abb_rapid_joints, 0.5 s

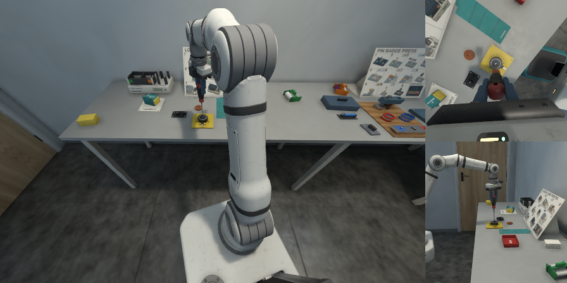R joints 1 22 80 0 77 -110, 618 -7 206, 2 0 -100, -95 -32 -2, 31. Torso joints 339. Base. Camera -3 127 567, 62 -19 -76, -30 -95 0
MoveAbsJ [0.7,21.6,80.0,-0.1,76.9,-109.7], vmax, fine, tool0;
g_MoveTo 31.2;
Set_torso [339.3];
Set_base [0.0,0.0,0.0];

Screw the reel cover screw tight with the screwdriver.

MoveAbsJ [0.6,21.9,80.5,-0.2,76.2,-62.0], vmax, fine, tool0;
g_MoveTo 0.2;
Set_base [0.2,0.0,0.0];
